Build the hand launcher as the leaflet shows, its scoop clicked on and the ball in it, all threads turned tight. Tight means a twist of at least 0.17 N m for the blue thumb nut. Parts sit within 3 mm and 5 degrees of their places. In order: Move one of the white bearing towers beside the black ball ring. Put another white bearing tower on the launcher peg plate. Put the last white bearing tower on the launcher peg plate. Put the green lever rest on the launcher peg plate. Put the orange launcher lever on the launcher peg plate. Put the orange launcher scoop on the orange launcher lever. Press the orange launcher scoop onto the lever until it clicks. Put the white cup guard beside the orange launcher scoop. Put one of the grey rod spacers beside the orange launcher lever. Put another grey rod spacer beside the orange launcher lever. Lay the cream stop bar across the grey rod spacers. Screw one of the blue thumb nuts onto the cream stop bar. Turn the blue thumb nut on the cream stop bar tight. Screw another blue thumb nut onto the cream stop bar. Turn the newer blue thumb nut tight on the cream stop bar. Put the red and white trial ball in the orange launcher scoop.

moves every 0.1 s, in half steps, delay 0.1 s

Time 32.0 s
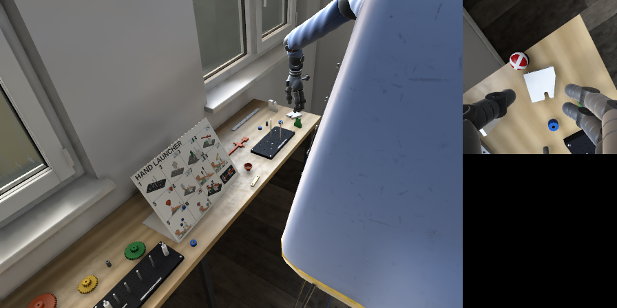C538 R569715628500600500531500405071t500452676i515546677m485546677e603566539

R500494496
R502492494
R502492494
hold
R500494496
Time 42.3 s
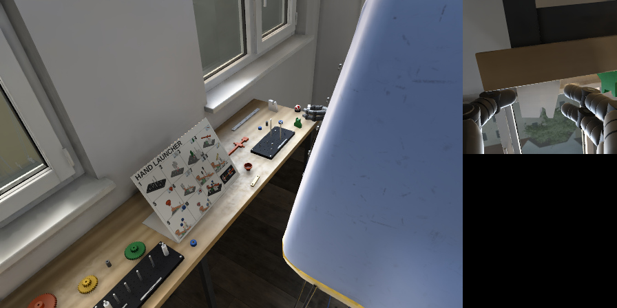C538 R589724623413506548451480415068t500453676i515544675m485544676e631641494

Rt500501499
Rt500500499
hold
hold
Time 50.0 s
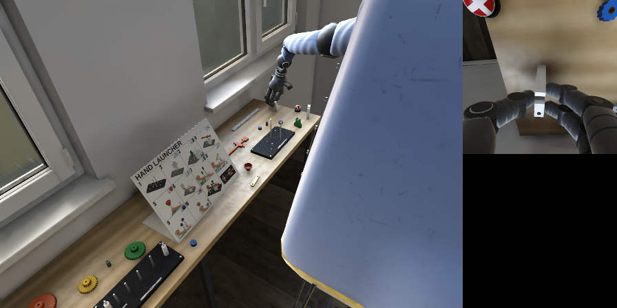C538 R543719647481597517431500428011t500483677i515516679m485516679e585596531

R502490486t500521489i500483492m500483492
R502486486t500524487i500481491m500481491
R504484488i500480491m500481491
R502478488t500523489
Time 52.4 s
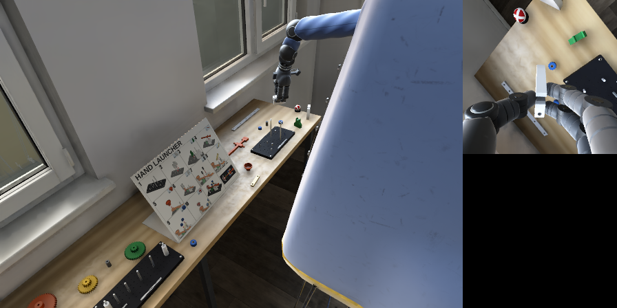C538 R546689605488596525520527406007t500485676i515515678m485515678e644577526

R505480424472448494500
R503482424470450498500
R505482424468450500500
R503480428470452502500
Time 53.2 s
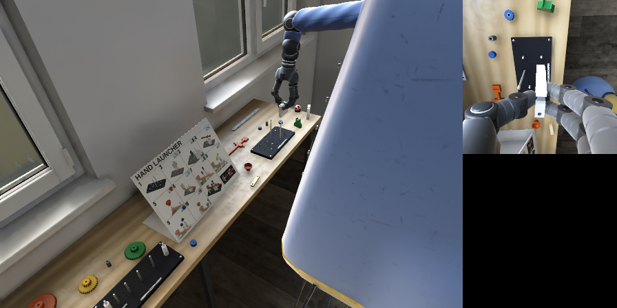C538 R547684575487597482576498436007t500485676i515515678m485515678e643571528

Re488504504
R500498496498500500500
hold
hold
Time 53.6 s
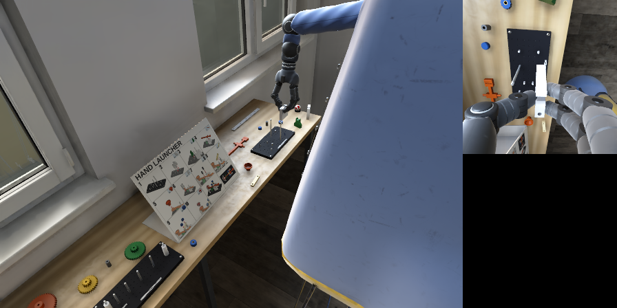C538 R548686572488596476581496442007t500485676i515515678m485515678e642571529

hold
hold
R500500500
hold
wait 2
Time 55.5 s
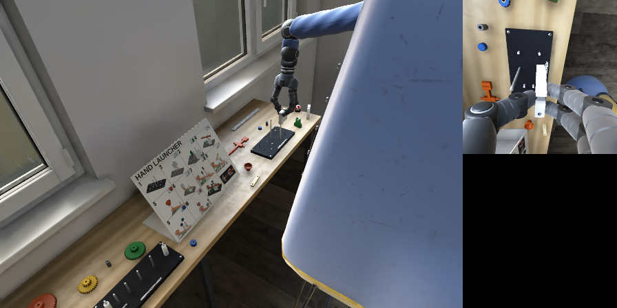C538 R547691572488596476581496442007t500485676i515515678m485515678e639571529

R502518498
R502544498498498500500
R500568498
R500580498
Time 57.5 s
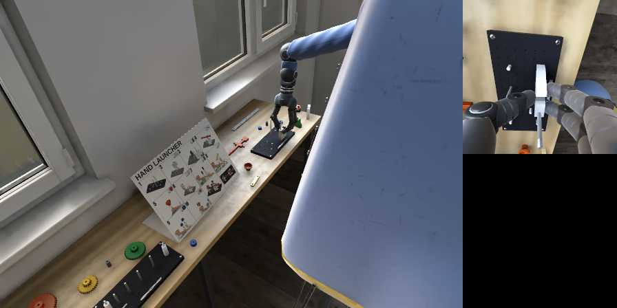C538 R547715572488596475583495444011t500483676i515517678m485517678e631583529

R504470502
R510466510504500500500
R535456537524494496500t500498500
R559448563542488493500t500496500i500504500m500504500
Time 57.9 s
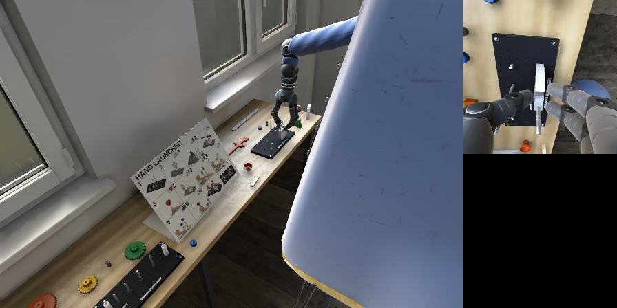C538 R548710574488596476582496443019t500479676i515521678m485520678e634580529

R573452577548486491500t500494500i500505500m500505500
R577466581548486491500m500505500
R575480585536486491500
R575490589524486488500
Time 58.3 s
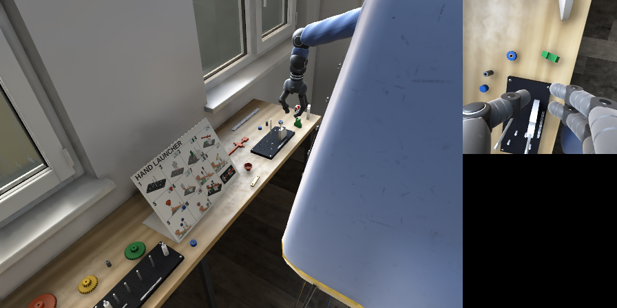C538 R563702591495600508588508453028t500474676i515525678m485525678e648568526

R575500591514484486500
R575504591508484486500
R569506579508488486500
R555506561510490488500
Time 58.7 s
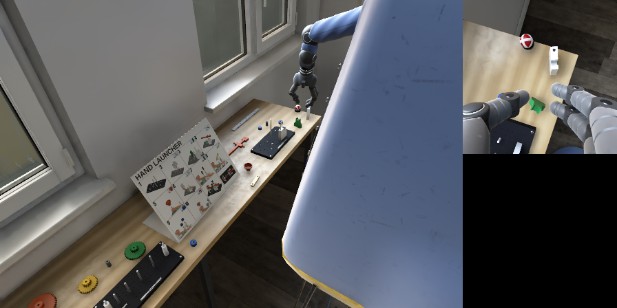C538 R580701613502598519593505464030t500473676i515526678m485526678e648567526

R539510541508494492500
R524514524506496494500
R510512508
hold
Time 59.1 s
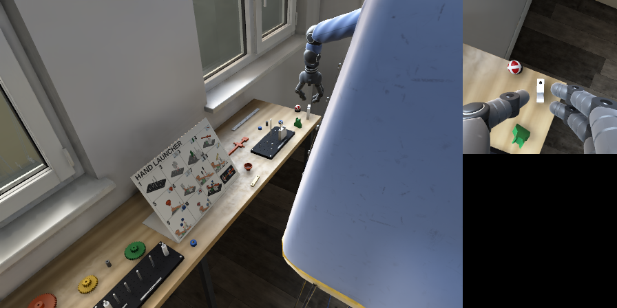C538 R589704623508597523595500470030t500473676i515526678m485526678e645570527

hold
hold
R500520494502496500500
R498546492504492502500
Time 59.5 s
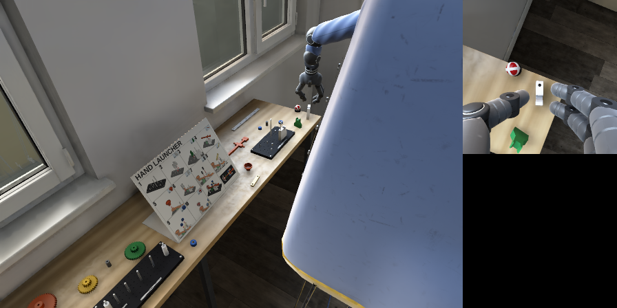C538 R590705624508597524595500470030t500473676i515526678m485526678e645570527

R498550492502494502500e480526502
R500538496t500504500i500495500m500495500
R500522498t500505500
R500512494i500495500m500495500
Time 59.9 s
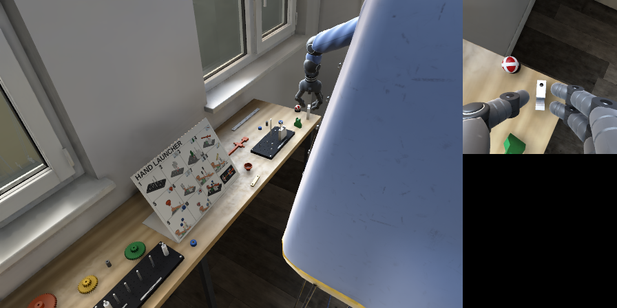C538 R589716623506597525596500474029t500473676i515525678m485525678e643574527

Rt500505500i500494500m500494500
R502496496t500505500i500495500m500495500
Ri500494500m500494500
Rt500505500i500494500m500494500
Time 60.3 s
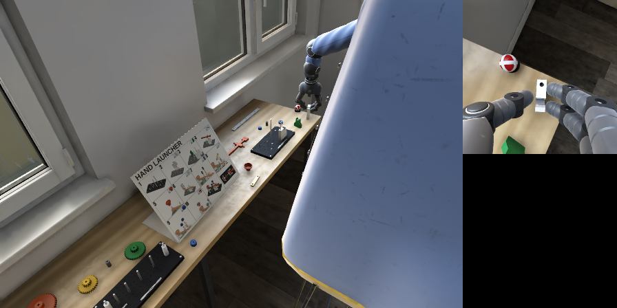C538 R589718623506596525596501474016t500480676i515518678m485519678e642575527

Rt500505500i500494500m500494500
Rt500504498i500497498m500497498
Rt500513494i500490495m500490495
Rt500522489i500483492m500483492
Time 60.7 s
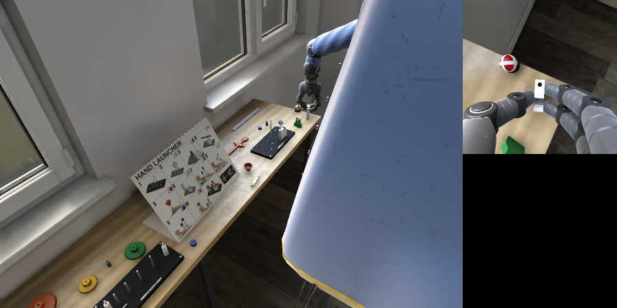C538 R589717623506596525596501474010t500482677i515515679m485515679e642575527

R500492498t500523489i500481492m500481492
R500486496t500523489i500481492
R500478496
R500476496
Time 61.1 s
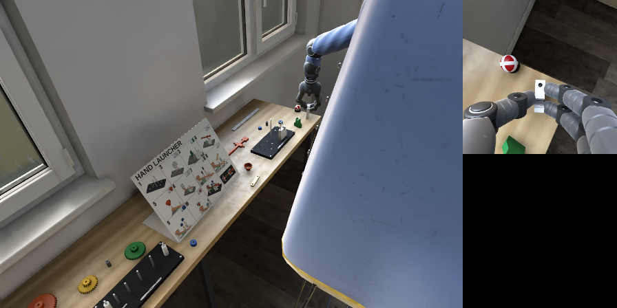C538 R589717623506596525596501474007t500484676i515514678m485514678e643575527

R500482498
hold
hold
hold
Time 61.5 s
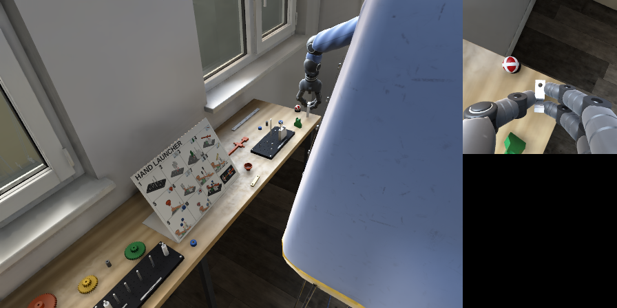C538 R589714623506596525596501474007t500484676i515514678m485514678e644573527

R498486494
R496476492500502500500
R494470492502518506500
R490466488504536514500
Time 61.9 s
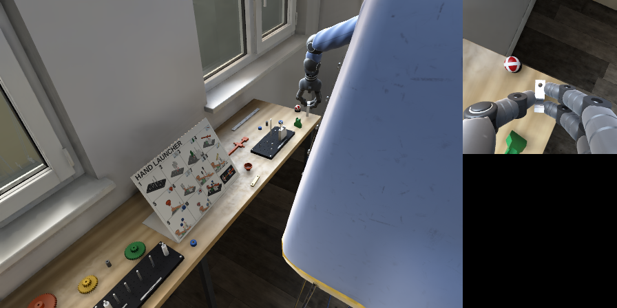C538 R589712622506596525596501473007t500484676i515514678m485514678e644572527

R486464482506548518500
R482462480510554522500
R480460480514554524500
R478462478514554526500
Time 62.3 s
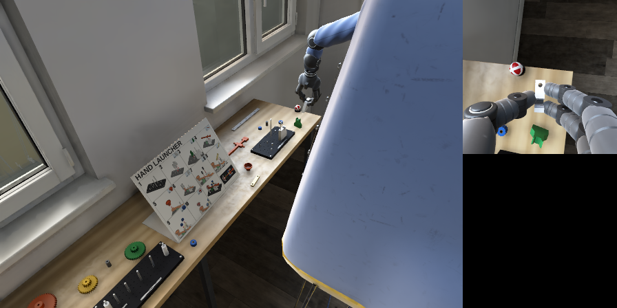C538 R585705620503596529580515442007t500484676i515514678m485514678e650567525

R476464476514554526500
R474468474516554528500
R470472474514554530500
R470476470510554530500
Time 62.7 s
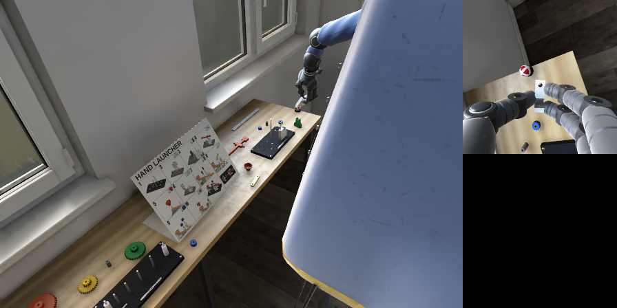C538 R580698615499592540546536419007t500484676i515514678m485514678e657561523

R470476470504556530500
R468480470500554530500
R464482471496554530500
R464486469496556530500
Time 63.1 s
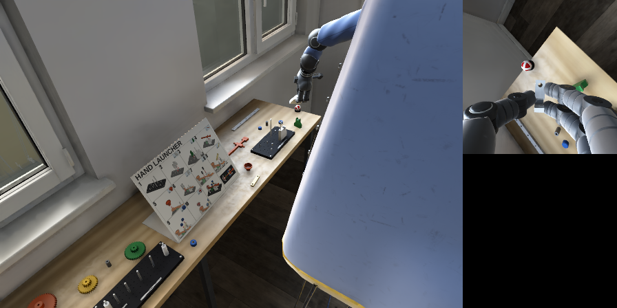C538 R573693610497589545499545411007t500484676i515514678m485514678e659559522

R464488469496556530500
R466490469494554530500
R466490469494554530500
R466488471496554530500
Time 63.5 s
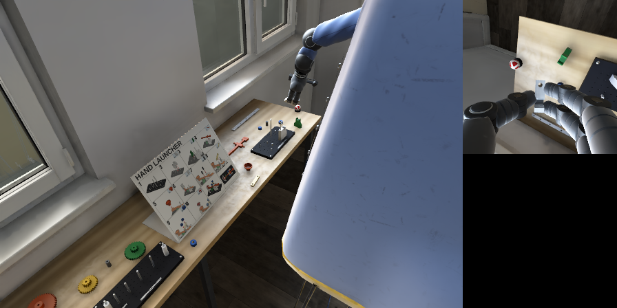C538 R565691603495590544452536420007t500484676i515514678m485514678e658561522

R466490469494554528500
R464490469492554528500
R464490471490556528500
R466490471486554526500e482514508
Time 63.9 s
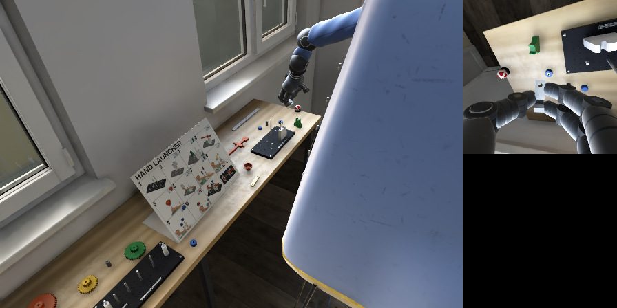C538 R557690597493590543417519447007t500484676i515514678m485514678e656563523

R468488474478552524500
R470486476470550520500
R472486476464548517500
R472488478460548515500
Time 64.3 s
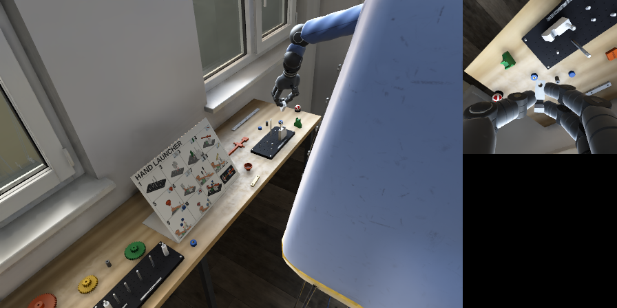C538 R549688591491595531401496484007t500484676i515514678m485514678e652566525

R472486480458548513500
R474486478458546509500
R474484478458546505500
R474484480460546501500
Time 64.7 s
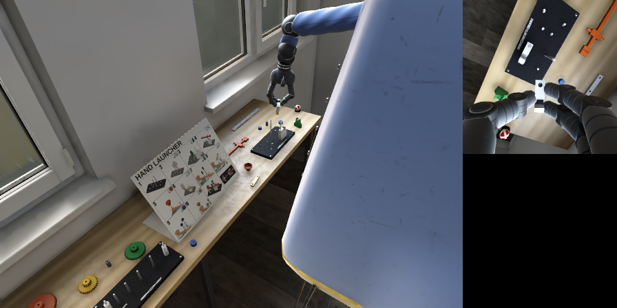C538 R543686586489599505403488523007t500484676i515514678m485514678e643573527

R476488480464542499500e438520517
R478492482472536498500e450500517
R484500486482524498500e462500513
R490510488490514498500e470508508
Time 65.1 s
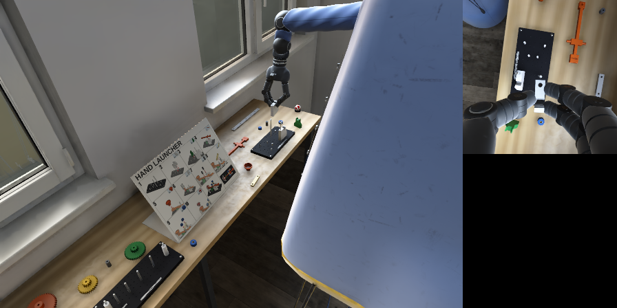C538 R538684582487598485415497552007t500484676i515514678m485514678e633576531

R496506492496506498500
hold
hold
hold
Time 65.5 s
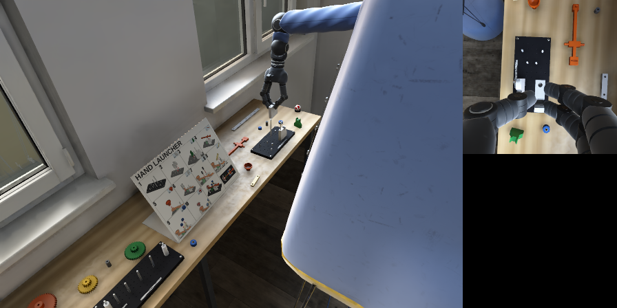C538 R536686581487597480420502560007t500484676i515514678m485514678e630576531

hold
R502500496500500502500
R504504498498500502500e492500502
R502506498e488496504
R500506498e488498504
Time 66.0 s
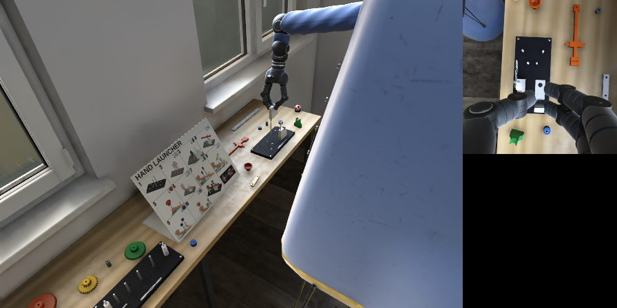C538 R536687581486597478420502560007t500484676i515514678m485514678e630576532

R500506496e492498502
R502506496e492498502
R500506498e490498502
R500506498e488500502
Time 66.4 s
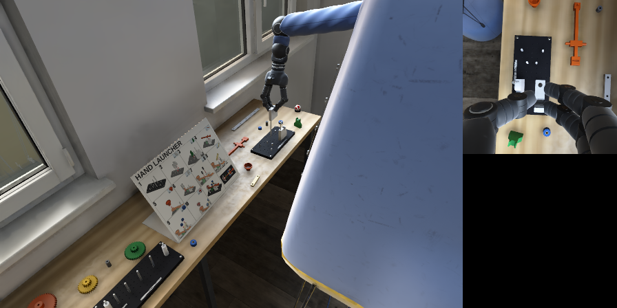C538 R536689581486597479420501560007t500484676i515514678m485514678e629574532

hold
hold
hold
R502518496500502500500
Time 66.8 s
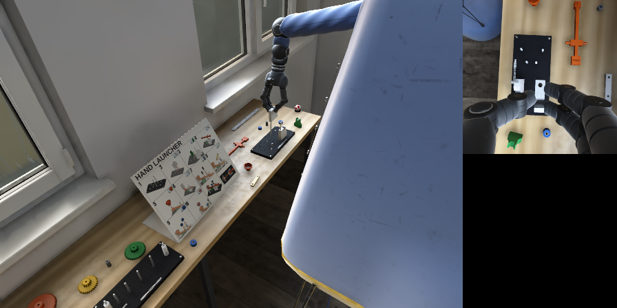C538 R536690581486597479420501560007t500484676i515514678m485514678e629573532

R502542496
R502566498
R500580498
R500570496
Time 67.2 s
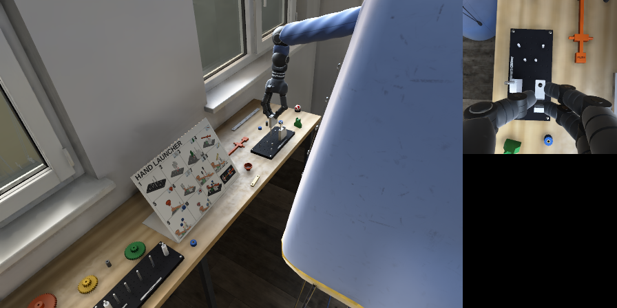C538 R536702581486597478420502560007t500484676i515514678m485514678e627577532

R500546496
R502526498
R502516498
R502512496
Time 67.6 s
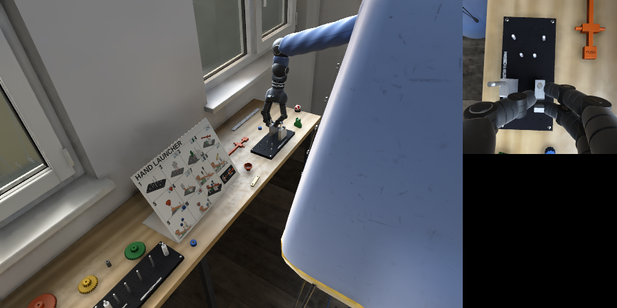C538 R536712581486597478420502560007t500484676i515514678m485514678e623583531

R500510496
R500506498
R502504498
hold
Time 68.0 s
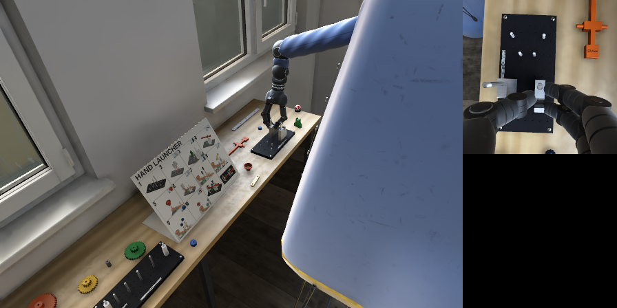C538 R536714581485597479420501560007t500484676i515514678m485514678e622584531

hold
R500500498500498500500t500511495i500490496m500490496
R500496496500498502500t500500501i500499500m500499500
Rt500499500i500501500m500502500
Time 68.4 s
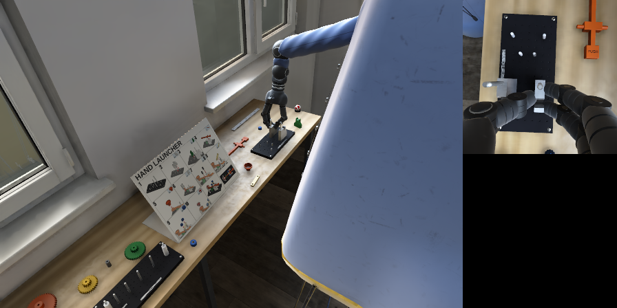C538 R536714581485597478420501559008t500483676i515514678m485514678e622585531

R502494496t500498500i500503500m500503500
R500486496t500497499i500504500m500504500
R500478498500502498500
R504470498t500498500i500504500m500504500
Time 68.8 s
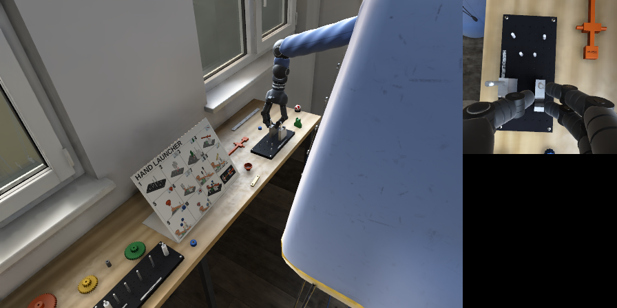C538 R536713581485596478420501560015t500480676i515517678m485518678e623584531

R510466502504496500500
R522464508514480502500t500499501
R532464512526462502500t500495501i500505500m500504500e540460499
R538468513532454500500t500494500i500506500m500505500
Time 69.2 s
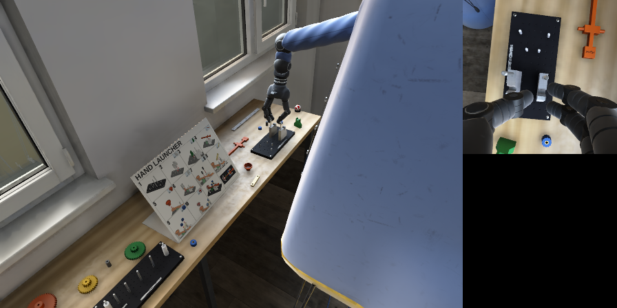C538 R540706583487598484414496551020t500478676i515521678m485521678e628580531

R538472515532454498500m500505500
R542480517532454496500t500497500
R542484519530454496500
R546490521524452494500
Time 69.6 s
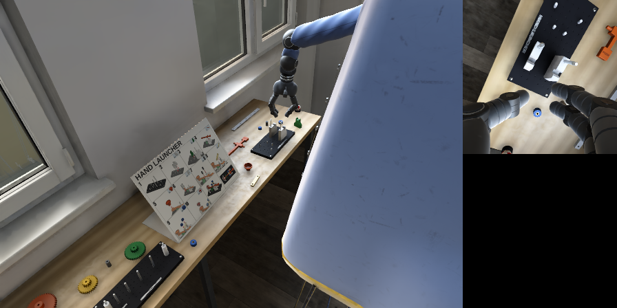C538 R549701588491599505402490515031t500473676i515526678m485526678e639570530

R548494523516448490500
R550498525504446490500
R550502527496446490500
R550506527490446490500
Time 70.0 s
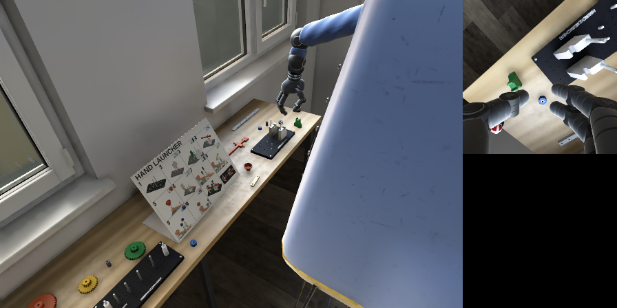C538 R560701594494599509403497474031t500472677i515526678m485527678e645566528

R548510523488448490500
R542512519492454492500
R532512516496460494500
R522514510498472496500
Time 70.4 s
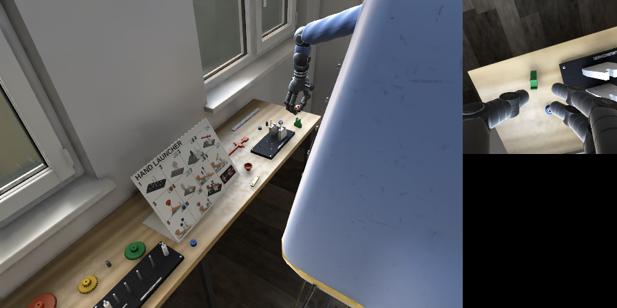C538 R570705599498600500420499440031t500472677i515526678m485527678e641568529

R514516504500486498500
R506510500502494498500
R502500498
R500496498
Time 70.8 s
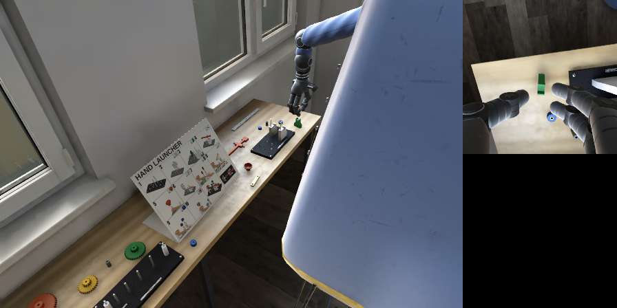C538 R572708601500600500427500432031t500472677i515526678m485527678e639570530

hold
R498500496
R496516496
R496536498
R496558498e462534507
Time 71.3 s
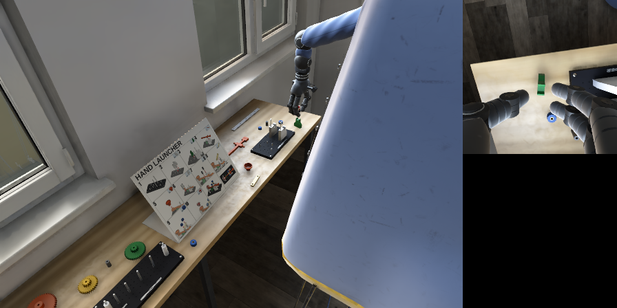C538 R572710601500600500427500432031t500472677i515526678m485527678e639571530

R498566498
R500552496
R504534496t500504500i500496500m500496500
R500518496t500505500i500495500m500495500
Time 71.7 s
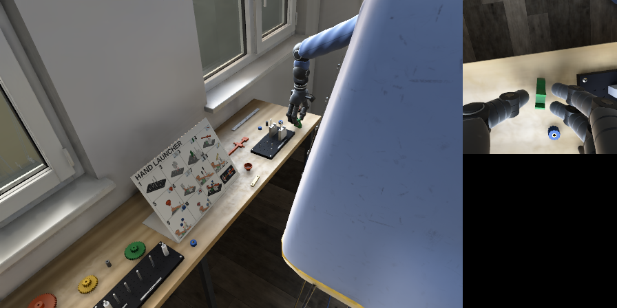C538 R572723601500600500427500432031t500472677i515526678m485527678e633577530

R502508496t500505500i500495500m500495500
Rt500505500i500495500m500495500
Rt500505500i500495500m500495500
Rt500505500i500495500m500495500
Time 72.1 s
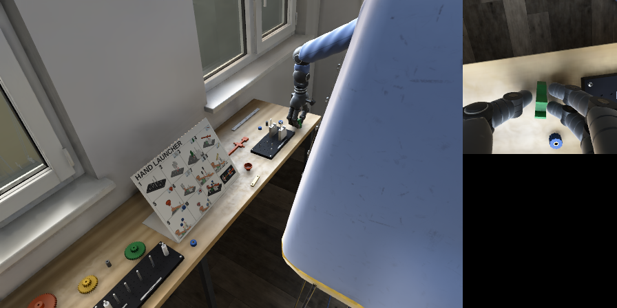C538 R572726601500600500427500432021t500478677i515521678m485521678e632579530

Rt500505500i500495500m500495500
Rt500505500i500495500m500495500
Rt500499500i500499500m500498500
Rt500508496i500493497m500493497
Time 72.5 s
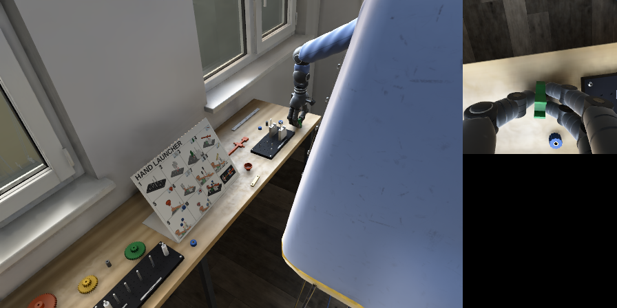C538 R572726601500600500427500432011t500483677i515516679m485517678e632579530

R500496498t500518492i500486494m500487494
R500492498t500525488i500481492m500482492
R500488496i500482492
R500480496i500481492m500482492
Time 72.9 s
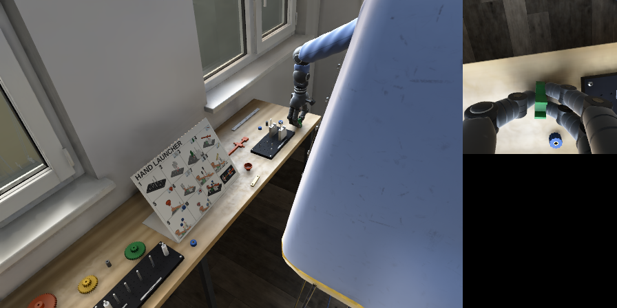C538 R572726601500600500427500432008t500484676i515515678m485515678e632579530

R500476498
R502482498
R500492496
hold
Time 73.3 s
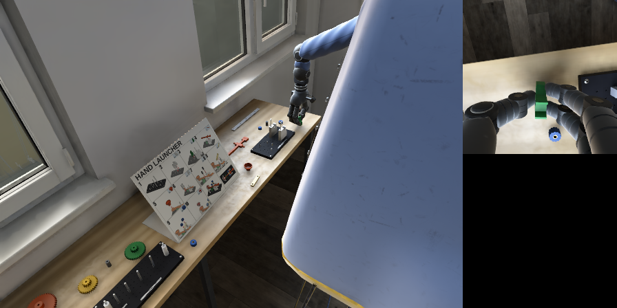C538 R572723601500600500427500432007t500485676i515515678m485515678e633577530

hold
R498488496
R494478494
R482460484504498500500
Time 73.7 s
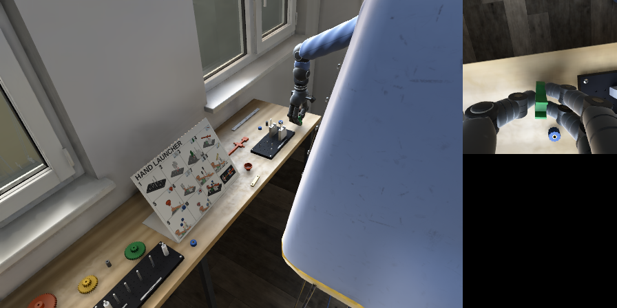C538 R571722601500600500427500432007t500485676i515515678m485515678e633576530

R468442472508496502500
R453426463516494502500
R443418455520492504500
R437416449522492504500
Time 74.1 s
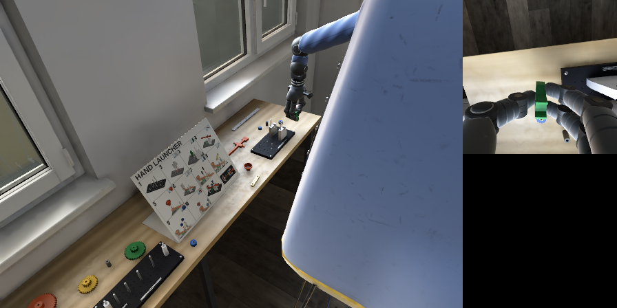C538 R565711596499600507429504430007t500485676i515515678m485515678e640570529

R435422445520492504500
R431432437514492504500
R431444429504492504500
R433470423490492500500e470506512
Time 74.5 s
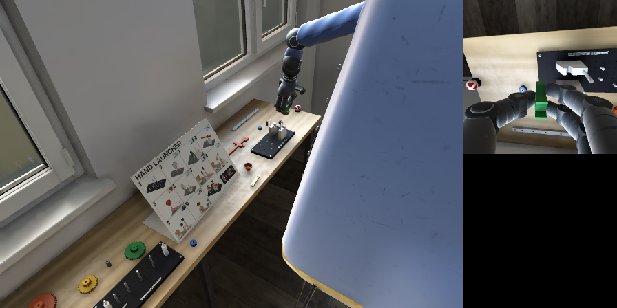C538 R550694584495597522433513427007t500485676i515515678m485515678e646563528

R435500419478492498500
R441540429474494496500
R453570443474494494500
R467578456480492494500
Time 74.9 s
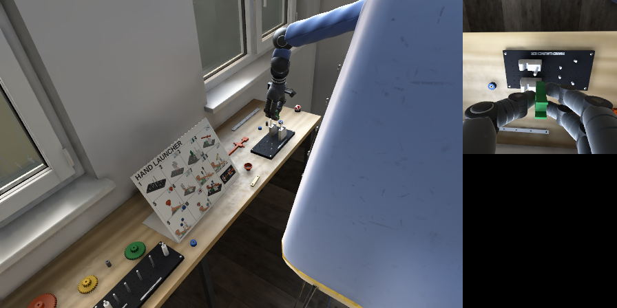C538 R536694568495599511437505423007t500485676i515515678m485515678e638568531

R478568470486494498500
R488552480492498500500
R496534488496498500500
R498516492
